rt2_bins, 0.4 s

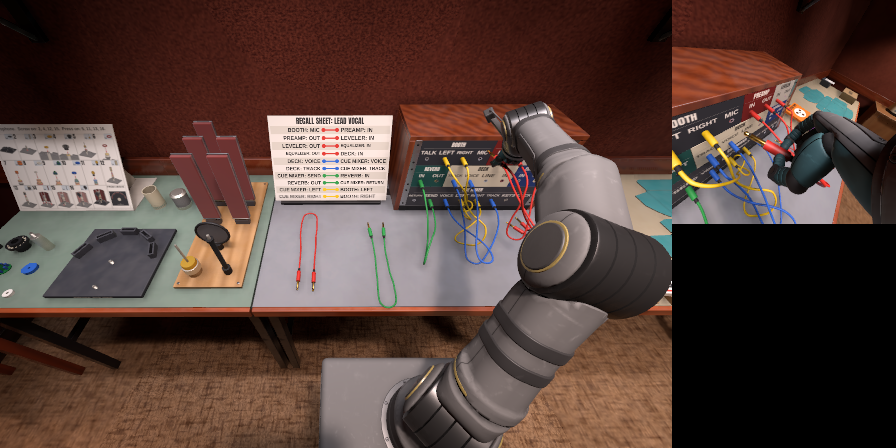R 570 -259 305, 39 11 -91, 26 -97 -1, 2, tips 15 28 90, 16 47 91, 5 38 53. Base. Head 0 49. Camera 18 158 709, 66 0 -75, 0 -100 0

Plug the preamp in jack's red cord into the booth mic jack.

0 162 114 79 127 131 91 254 128 128 128 128 128 128 128 128 128 128 128 128 128 128
